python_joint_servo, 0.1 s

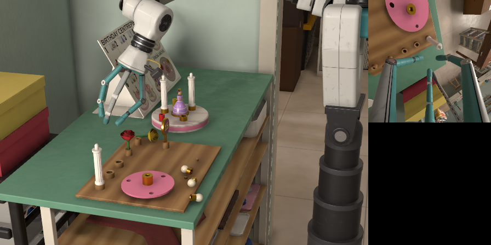R joints 104 -5 -100 70 -91 60 -143, 574 304 184, 35 32 -88, 66 59 47, 40, tips 0 -27 200, 23 13 199, -23 13 200. Torso joints 374. Camera -169 1614 813, 34 -85 -40, -93 -37 -2
arm.servo_j([1.815, -0.093, -1.747, 1.226, -1.588, 1.053, -2.499])
arm.gripper.move(0.040)
arm.move_thumb(0.000, -0.027, 0.200)
arm.move_index(0.023, 0.013, 0.199)
arm.move_middle(-0.023, 0.013, 0.200)
torso.move(0.374)

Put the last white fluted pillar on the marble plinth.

arm.servo_j([1.758, -0.225, -1.739, 1.044, -1.593, 1.016, -2.606])
arm.move_thumb(0.000, -0.026, 0.199)
arm.move_index(0.022, 0.013, 0.199)
